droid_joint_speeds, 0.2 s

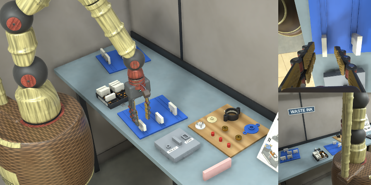R joints 42 1 41 114 1 23 -115, 326 -260 82, 1 0 -100, 95 -30 1, 44. Torso joints 250. Base. Camera -620 -1279 1171, 56 60 -57, 68 -73 -9

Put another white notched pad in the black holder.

[-0.01, 0.05, 0.04, -0.02, 0.00, -0.06, 0.02, 0.95, 0.000, 0.000, 0.000, 0.00]
